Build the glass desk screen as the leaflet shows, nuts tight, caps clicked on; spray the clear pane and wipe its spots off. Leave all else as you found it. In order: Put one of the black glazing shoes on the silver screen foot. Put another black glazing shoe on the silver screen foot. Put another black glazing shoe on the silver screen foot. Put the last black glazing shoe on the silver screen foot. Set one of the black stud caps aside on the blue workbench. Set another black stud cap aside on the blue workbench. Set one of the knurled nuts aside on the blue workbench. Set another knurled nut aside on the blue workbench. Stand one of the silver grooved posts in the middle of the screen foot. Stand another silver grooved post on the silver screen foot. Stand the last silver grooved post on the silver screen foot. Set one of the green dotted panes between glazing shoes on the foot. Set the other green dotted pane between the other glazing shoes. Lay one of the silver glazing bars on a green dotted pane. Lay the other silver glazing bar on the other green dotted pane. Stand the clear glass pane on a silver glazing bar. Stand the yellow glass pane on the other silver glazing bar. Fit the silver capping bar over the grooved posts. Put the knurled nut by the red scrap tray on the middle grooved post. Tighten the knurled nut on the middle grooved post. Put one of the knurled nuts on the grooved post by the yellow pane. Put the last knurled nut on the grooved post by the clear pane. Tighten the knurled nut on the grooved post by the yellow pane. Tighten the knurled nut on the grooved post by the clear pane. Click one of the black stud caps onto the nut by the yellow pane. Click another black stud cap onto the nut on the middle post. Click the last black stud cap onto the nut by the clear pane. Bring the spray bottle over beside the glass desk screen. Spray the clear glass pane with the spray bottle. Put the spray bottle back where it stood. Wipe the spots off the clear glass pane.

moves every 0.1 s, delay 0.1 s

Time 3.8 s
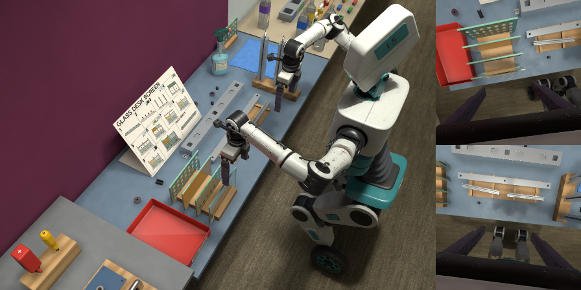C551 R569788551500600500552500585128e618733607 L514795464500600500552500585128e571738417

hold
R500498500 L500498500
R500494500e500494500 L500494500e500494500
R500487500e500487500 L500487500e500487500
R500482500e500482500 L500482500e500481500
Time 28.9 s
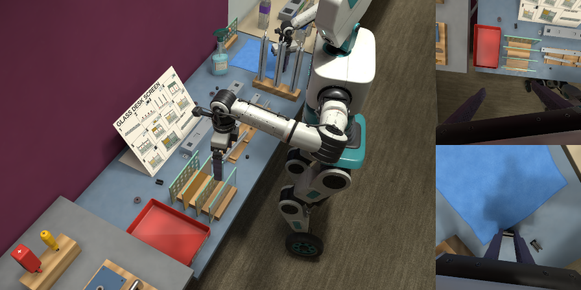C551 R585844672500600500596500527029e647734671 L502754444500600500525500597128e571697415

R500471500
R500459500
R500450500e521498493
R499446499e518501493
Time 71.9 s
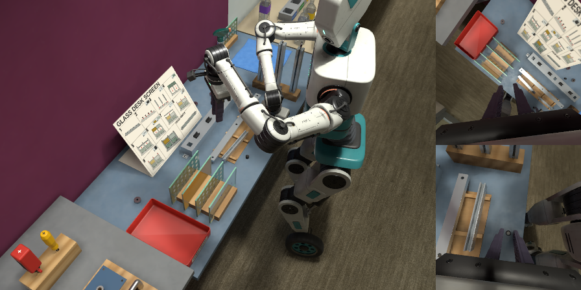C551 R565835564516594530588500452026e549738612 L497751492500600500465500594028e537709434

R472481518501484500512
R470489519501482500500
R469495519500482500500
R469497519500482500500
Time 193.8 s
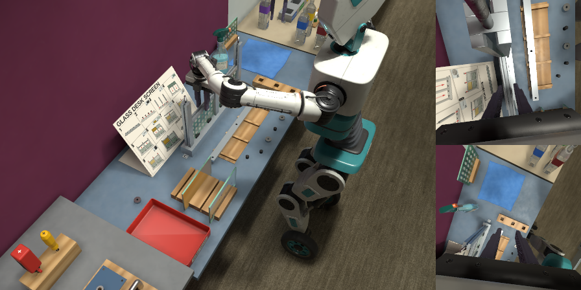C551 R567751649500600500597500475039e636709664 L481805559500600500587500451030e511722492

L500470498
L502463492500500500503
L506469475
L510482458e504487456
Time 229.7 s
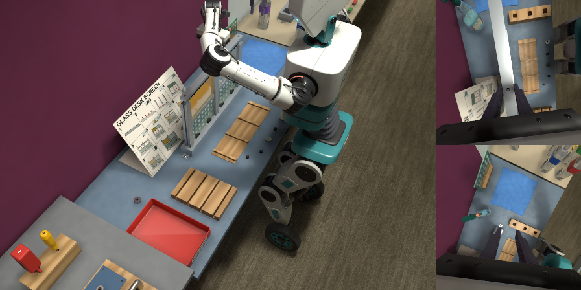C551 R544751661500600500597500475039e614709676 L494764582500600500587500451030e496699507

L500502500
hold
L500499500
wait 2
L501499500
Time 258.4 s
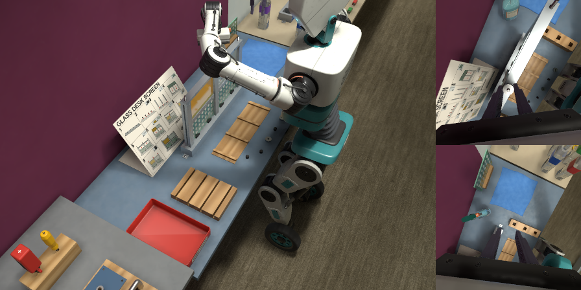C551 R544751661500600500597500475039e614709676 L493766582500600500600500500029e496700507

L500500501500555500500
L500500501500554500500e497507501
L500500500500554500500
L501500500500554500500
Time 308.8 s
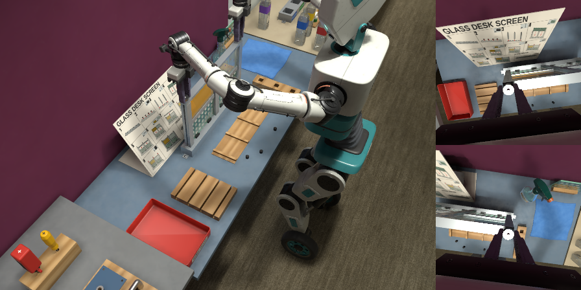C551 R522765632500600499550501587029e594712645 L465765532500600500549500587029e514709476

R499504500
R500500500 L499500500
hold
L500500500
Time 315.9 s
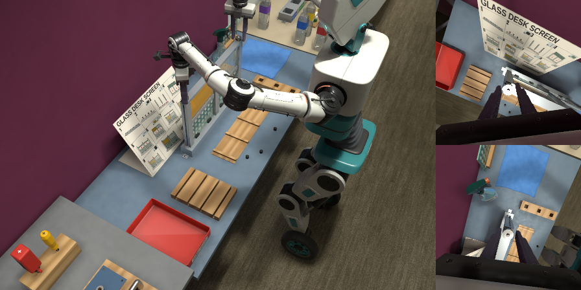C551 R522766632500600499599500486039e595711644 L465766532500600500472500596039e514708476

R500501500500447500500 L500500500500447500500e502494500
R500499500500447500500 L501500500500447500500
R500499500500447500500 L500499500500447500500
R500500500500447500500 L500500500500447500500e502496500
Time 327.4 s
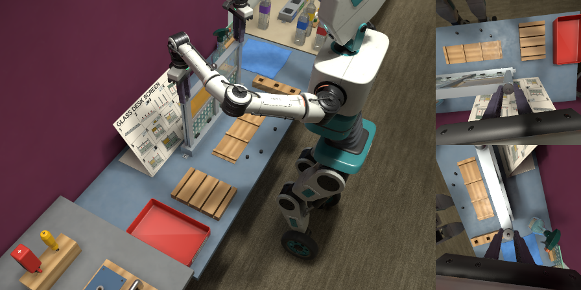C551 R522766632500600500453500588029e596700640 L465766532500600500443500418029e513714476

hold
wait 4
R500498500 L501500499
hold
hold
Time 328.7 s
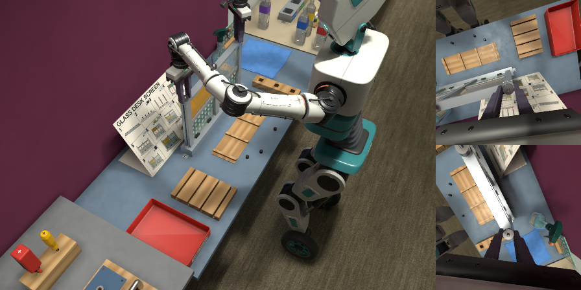C551 R522766632500600500457501590029e596700640 L465766532500600500440500420039e513714476

hold
hold
R500501500500488500500 L500501500500488500500
R500501500500466500500 L500500500500467500500
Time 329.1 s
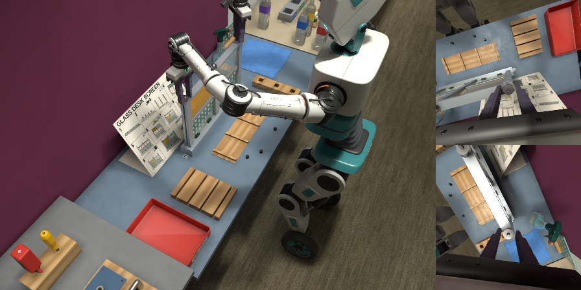C551 R522766632500600500451500587039e596700640 L465766532500600500445500416039e513714476

R500501500500452500500 L500500500500452500500
R500501500500448500500 L500500500500448500500e501495500
R500500499500447500500 L500500500500447500500
R500500500500446500500 L500499500500447500500
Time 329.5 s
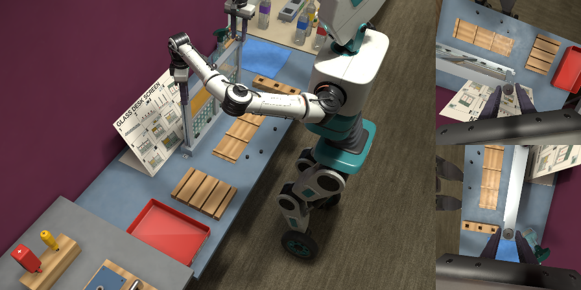C551 R522766632500600500404500529039e596702642 L465766532500600500518500402039e513713475

R500500500500447500500 L500500500500447500500
R500500500500447500500 L500500500500447500500e501496500
R501500500500447500500 L500500500500447500500
R501500500499447500500e500503502 L500499500500447500500
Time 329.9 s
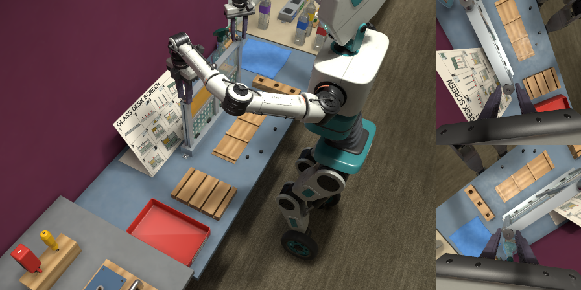C551 R522766632501600500413501451039e596705643 L465766532500600500583500444039e513712475

R499500500499447500500 L500500500500446500500
R499500500500447500500 L500500500500446500500
R500500500500447501500 L500501500500447499500e502497500
R501500500500447501500 L500500500500447499500
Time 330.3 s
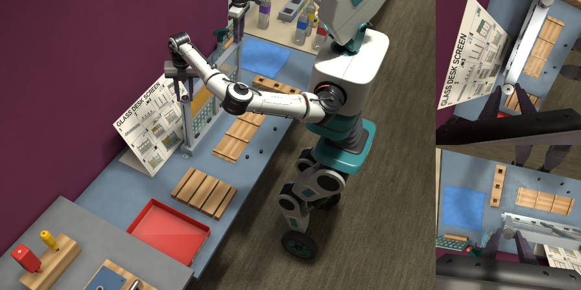C551 R522766632501600500465500406039e595706643 L465766532500600500599500512039e513712475

R500500500500447500500 L500499500500447500500
R499500500500447500500 L500500500500447500500e502495499
R500500499499446500500 L500500500500447500500
R501501500500446500500 L501500500500447500500
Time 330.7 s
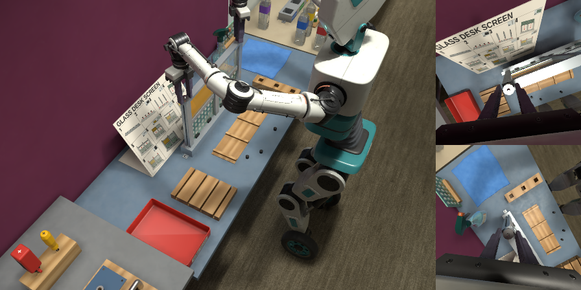C551 R522766632500600500543500410039e595709644 L465766532500600500560500580039e514710476

R500500501500447500500 L500500500500447500500
R500500500500447500500 L500500500500447500500e502495500
R500500500500447500500 L500500500500447500500
R500500500500447500500e500500500 L500499500500447500500
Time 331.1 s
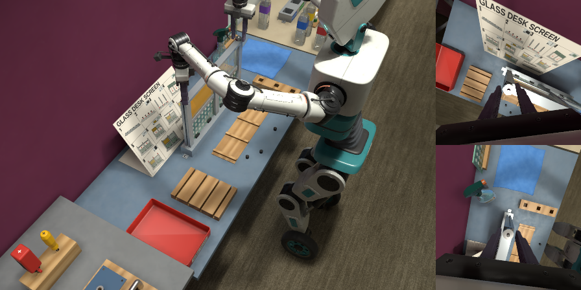C551 R522766632500600500595500469039e595711644 L465766532500600500484500599039e514709476

R500500500500447500500 L500500500500447500500
R500500500500447500500 L500500500501447500500e501496500
R500500500499447500500 L500500500501447500500
R500500500500447500500 L500500500500447500500
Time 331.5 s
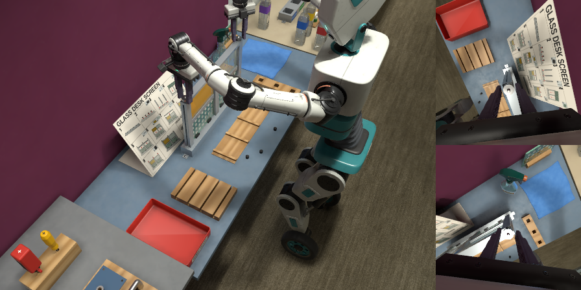C551 R522766632500600499583500556039e595712645 L465766532500600500413500548039e515707476

R500500500500459500500 L500500500500459500500e501496501
R500500500500480500500 L500500500500480500500
R500500500
hold
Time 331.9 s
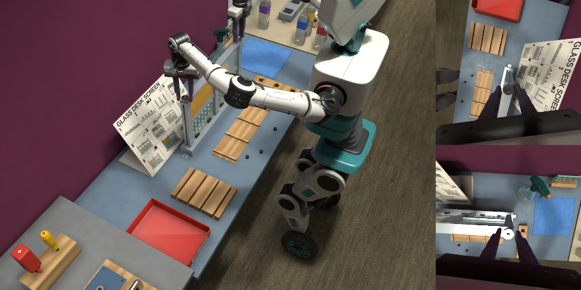C551 R522766632500600499556500583039e594713645 L465766532500600500401500513039e515706476

R500500500500501500461 L500500500500500500461
hold
hold
hold
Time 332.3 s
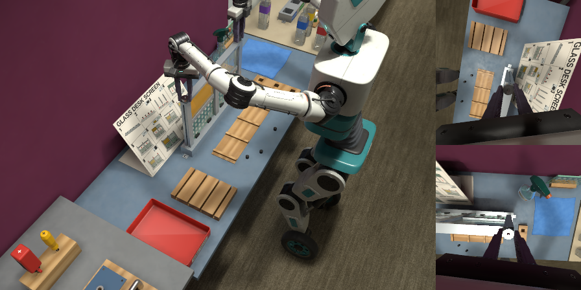C551 R522766632500600499557500582029e594713645 L465766532500600500401500512029e515706476

hold
hold
R500500500500512500500 L500500500500512500500
R500500500500533500500 L500500500500534500500
R500500500500548499500 L500500500500548500500e499503499
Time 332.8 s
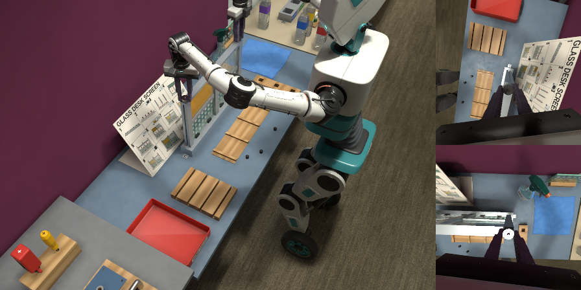C551 R522766632500600499563500578029e594713645 L465766532500600500402500519029e515706476

R500500501500553499500 L500500500500552500500
R500500501501553500500 L500500500500553500500
R500500500501553500500 L500500500500554500500e499503500
R500500500500553499500e501492497 L500500500500554500500
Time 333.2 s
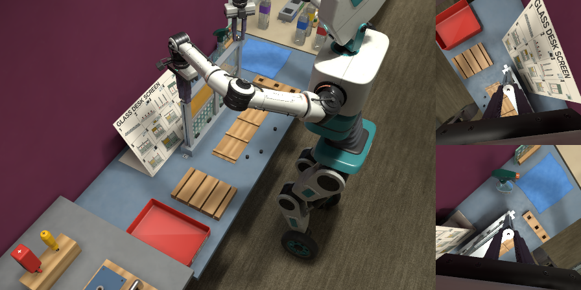C551 R522766632500600500599500514029e595712645 L465766532500600500442500582029e514708476

R501500501500553499500 L501500500500553500500
R501500500500553499500 L501500500500553500500
R501500500500554499500 L500500500500553500500e499503500
R501500500500554499500 L500500500500553500500
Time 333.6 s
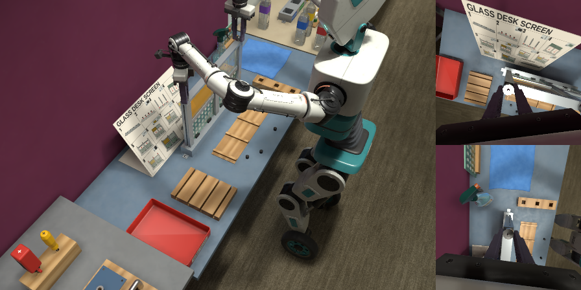C551 R522766632500600499572500431029e595709644 L465766532500600500529500596029e514710475

R501500500500553499500 L500500500500554500500
R501500500500553499500 L500500499500554500500e500501499
R501500500500553499500 L500500499500553500500
R501500500500553500500 L500500499500553500500
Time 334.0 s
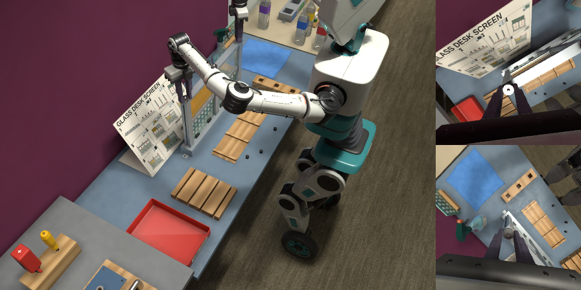C551 R522766632500600499499499400029e595707644 L465766532500600500589500545029e514711476

R500500500501553500500 L500500499500553500500
R500500500501553499500 L500500500500553500500e500501500
R500500500500553499500 L500500500500553500500
R500500500500553500500 L500500500500553500500
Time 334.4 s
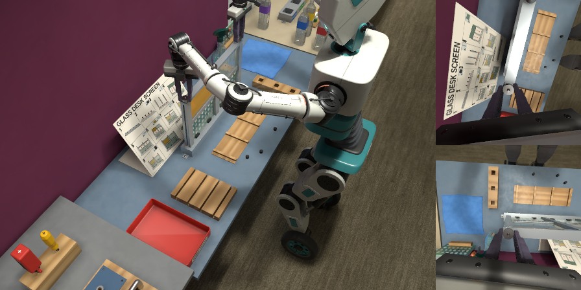C551 R522766632500600499428500431029e596706643 L465766532500600500594500467029e513712476

R500500500501553500500 L500500499500553500500e500502499
R500500499500554499500 L500500499500554500500
R501500499500554499500e500492496 L500500499500554500500
R500500499500553499500 L500500500500553500500
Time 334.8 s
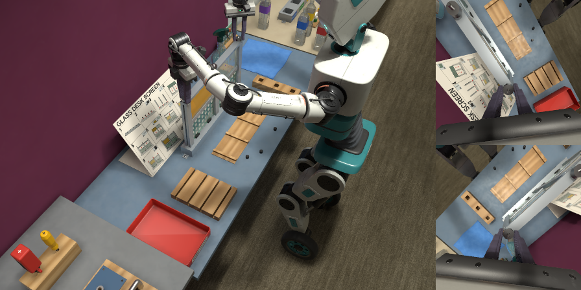C551 R522766632500600499400500505029e596703642 L465766532500600500541500409029e513713476

R500500499500553499500 L500500500500553500500e501500499
R500500499500553499500 L500500500500553500500
R500500499500553499500 L500500500500553500500
R500500499500541500500 L500500500500542500500
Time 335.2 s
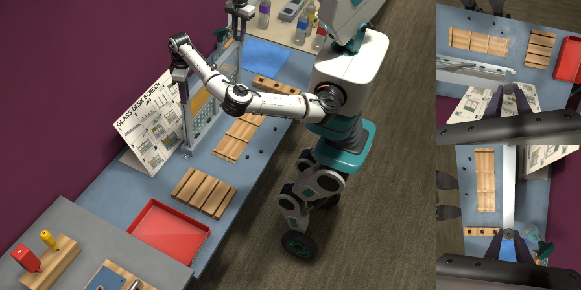C551 R522766632500600500434500575029e596700640 L465766532500600500463500407029e513714476

R500499499500520500500 L500500500500520500500
L500500500500505500500
hold
hold
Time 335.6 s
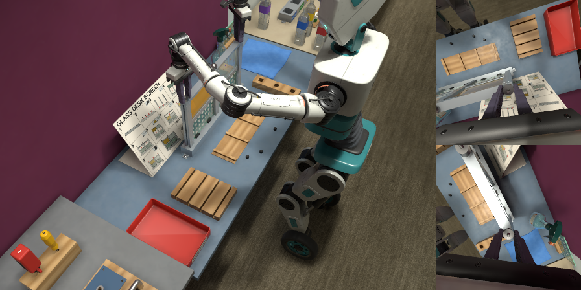C551 R522766632500600500457500590029e596700640 L465766532500600500439500421029e513715476

R500499500500500500510 L500500500500500500510
hold
hold
hold
R500501500500487500500 L500500500500488500500
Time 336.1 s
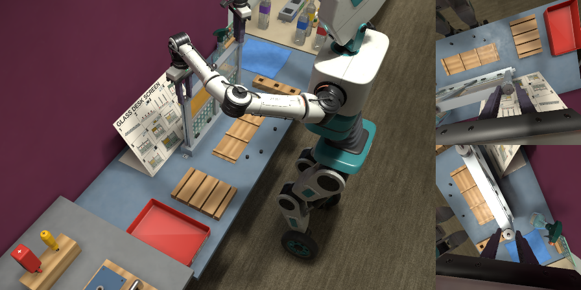C551 R522766632500600500457500590039e596700640 L465766532500600500439500421039e513715476

R500501500500466500500 L500500500500466500500e501496500
R500500500500452500500 L500500500500452500500
R500500501500448500500 L500500500501448500500
R500500500500447500500 L500500500501447500500e501497498
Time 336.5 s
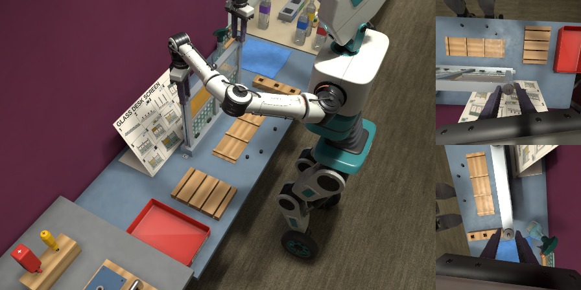C551 R522766632500600500417500556039e596702641 L465766532500600500487500401039e513714475

R500500500500447500500 L500500500500446500500
R500500500500447500500 L500499500500447500500
R500500500499447500500e500503502 L500500500500447499500e501497501
R500501500499447500500 L500501500500447499500
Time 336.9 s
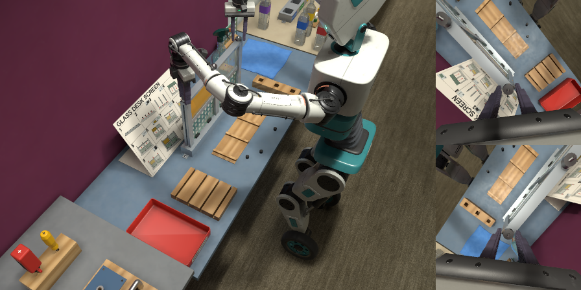C551 R522766632501600500401501489039e596704642 L465766532500600500554501416039e513713475

R500501500500447501500 L500500500500447500500
R500500500500447501500 L500500500500447500500
R500499500500447500500 L500500500500447500500e501495501
R500500500500446500500 L500500500500447500500
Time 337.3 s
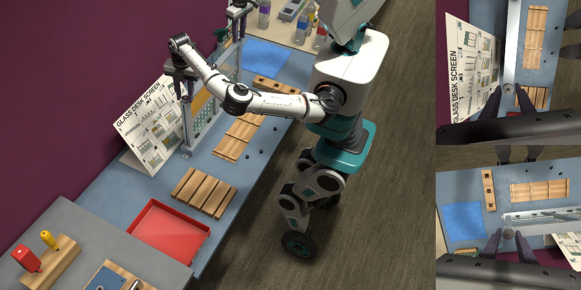C551 R522766632500600500447500415039e595707643 L465766532500600500600500491039e513712475

R500501500500446500500 L500499500500447500500
R500500500500447500500 L500500500500446499500e501497501
R500500500500447500500 L500500500500446499500
R500500500499447500500 L500500500500447500500
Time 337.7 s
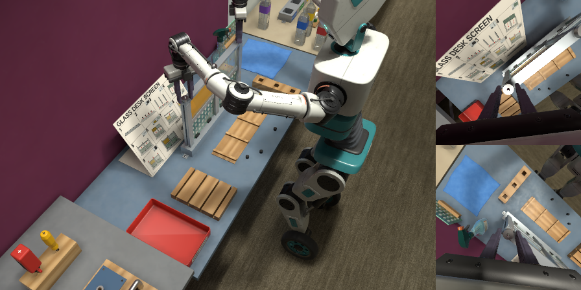C551 R522766632500600500525500403039e595709644 L465766532500600500575500566039e514710475

R500500500499447500500 L500500500500447500500e501496500
R500500500500447500500 L500500500500447500500
R500500500500447500500 L500500500500447500500
R500500500500447500500 L500500500500447500500e502496500
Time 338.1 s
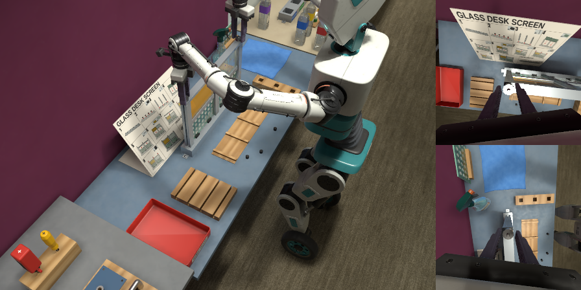C551 R522766632500600500582500442039e595710644 L465766532500600500515500599039e514709476

R500500500499447500500 L500500500501447500500
R500500500500447500500e501500500 L501499500501447500500
R500500500500447500500 L500500500500447499500
R500500500500447500500 L500500500500447499500e502495502
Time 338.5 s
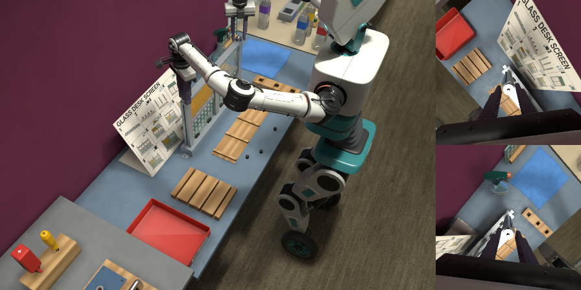C551 R522766632500600500596500528039e594712645 L465766532500600500431500573039e515708476

R500501501500447500500 L500501500500447500500
R500500500500459500500 L500500500500459500500
R500500500500480500500 L500500500500480500500
R500500500
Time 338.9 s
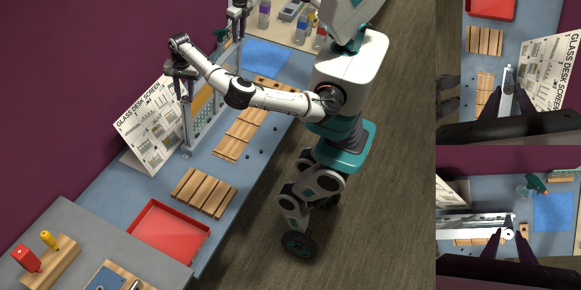C551 R522766632500600500558500582039e594713645 L465766532500600500401500515039e515707476

hold
R500499500500500500461 L500500500500500500461
hold
hold
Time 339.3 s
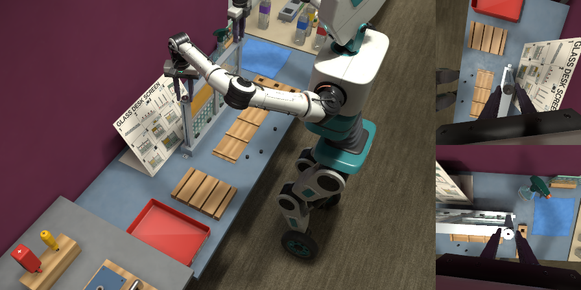C551 R522766632500600500556500583039e594713645 L465766532500600500401500513039e515707476

hold
hold
hold
L500500500500513500500
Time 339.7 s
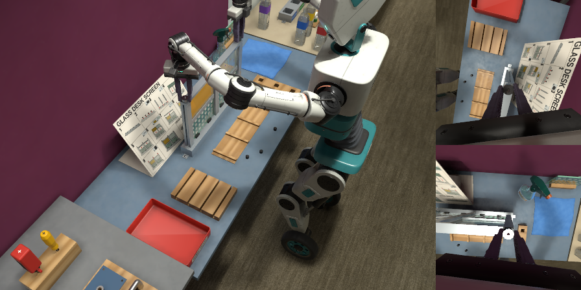C551 R522766632500600500556500583029e594713645 L465766532500600500401500513029e515707476

L500500500500534500500e500500500
L500500500500548500500
L500500500500552500500
L500500500500553500500
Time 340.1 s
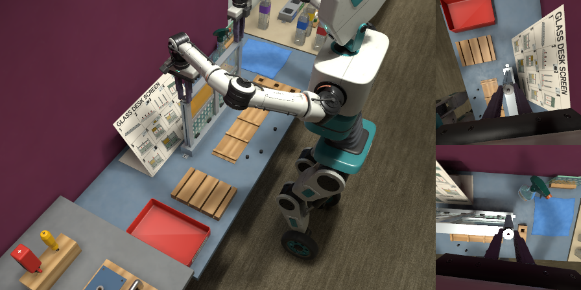C551 R522766632500600500556500583029e594713645 L465766532500600500428500569029e515708476

L500500500500553500500e500502499
L501500500500553500500
L500500500500554500500
L500500500500554500500e500502499
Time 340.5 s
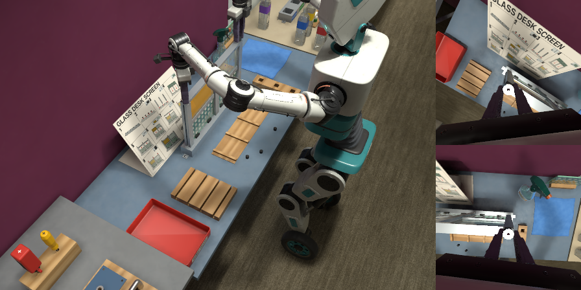C551 R522766632500600500556500583029e594713645 L465766532500600500500500600029e514710476

L500500500500553500500
L500500500500553500500
L500500500500553500500
L500500500500553500500e501501498
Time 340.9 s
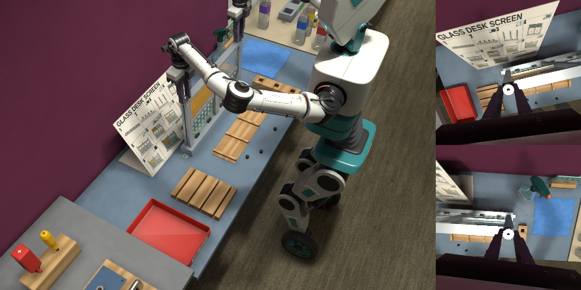C551 R522766632500600500556500583029e594713645 L465767532500600500572500569029e514711476

L500500499500553500500
L500500499500553500500
L500500499500553500500
L500500500500554500500e501501498
